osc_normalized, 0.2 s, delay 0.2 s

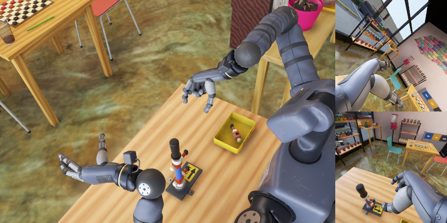R 389 -24 346, 2 50 -87, 100 -4 0, 40, tips 15 9 124, 14 84 125, 6 43 74, -10 40 66, -21 39 60. L 556 298 401, 90 -44 -4, -44 -90 2, 96, tips 15 12 123, 21 -106 124, 4 -106 125, -13 -107 122, -28 -104 102. Camera 53 530 1082, 41 -50 -76, -84 -54 -10

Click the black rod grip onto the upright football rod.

done
